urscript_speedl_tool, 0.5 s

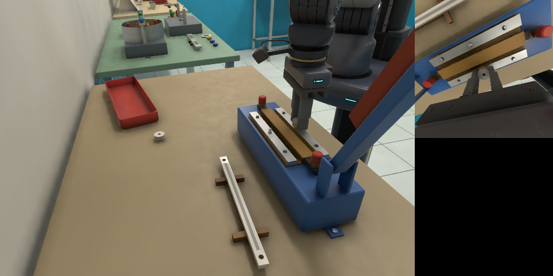R 174 297 518, 1 100 0, -9 0 100, 25. Base. Camera 399, -3 54 84, 100 5 0

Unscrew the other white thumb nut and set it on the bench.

speedl(in_tool([0.000, 0.000, 0.000, -0.01, 0.00, -2.23]), a=5)
rq_move(255)
set_base([0.000, 0.000, 0.000])
